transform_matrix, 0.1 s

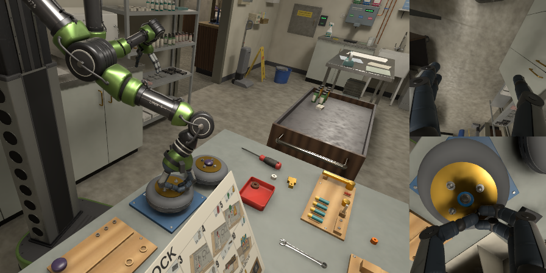R 619 -228 74, 8 0 -100, 81 59 6, 0, tips 0 -8 128, 12 10 131, -12 1 127. L 166 550 193, 4 13 -99, -98 17 -1, 126, tips 0 75 145, 12 -74 147, -12 -74 147. Base. Camera 781 -837 648, -14 85 -50, 97 23 12
right matrix: -0.584 0.808 0.077 0.619 0.810 0.586 0.001 -0.228 -0.044 0.062 -0.997 0.074; gripper: 0.000; thumb: 0.000 -0.008 0.128; index: 0.012 0.010 0.131; middle: -0.012 0.001 0.127
left matrix: -0.169 -0.985 0.036 0.166 -0.976 0.172 0.133 0.550 -0.137 -0.013 -0.990 0.193; gripper: 0.126; thumb: 0.000 0.075 0.145; index: 0.012 -0.074 0.147; middle: -0.012 -0.074 0.147
base: 0.000 0.000 0.000

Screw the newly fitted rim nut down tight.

right matrix: 0.013 0.996 0.089 0.616 1.000 -0.013 0.001 -0.231 0.002 0.089 -0.996 0.072; thumb: 0.000 0.001 0.123; index: 0.012 -0.003 0.123; middle: -0.012 0.000 0.126
left matrix: -0.169 -0.985 0.037 0.166 -0.976 0.172 0.133 0.550 -0.138 -0.013 -0.990 0.193
